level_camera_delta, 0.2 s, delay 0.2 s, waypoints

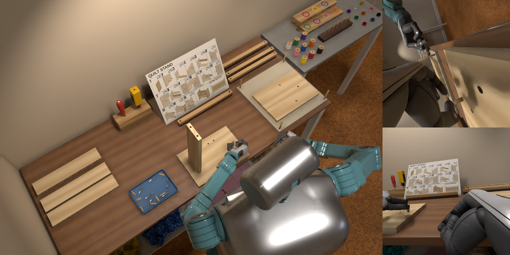R 390 1539 807, -82 56 -10, -32 -32 89, 0, tips 21 44 80, 17 48 124, 6 44 74. L 186 1533 820, -23 47 85, -97 -3 -24, 6, tips 18 -32 107, 18 -62 108, 6 -43 74. Base. Camera 2397, -2 86 51, 100 2 0

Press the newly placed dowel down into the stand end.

R500500500t500501500i500500500m500500501 L500500500500500500501t501500499i501500500m500499500 B482473500
